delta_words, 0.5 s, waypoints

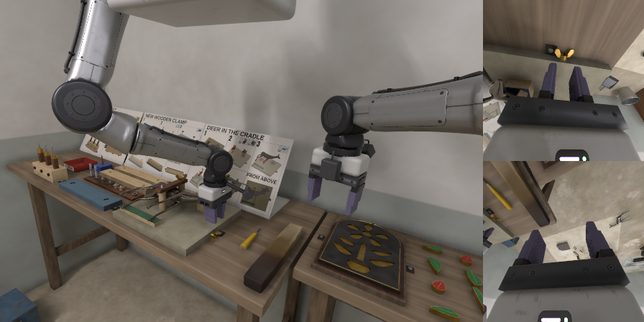R 201 227 472, 0 100 0, 72 0 -69, 70. L -57 388 660, 0 100 0, -53 0 -84, 25. Base. Camera 467, 2 31 95, 100 -6 0

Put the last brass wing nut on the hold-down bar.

R right 0 L right 12 down 53 near 8 tipaway 0
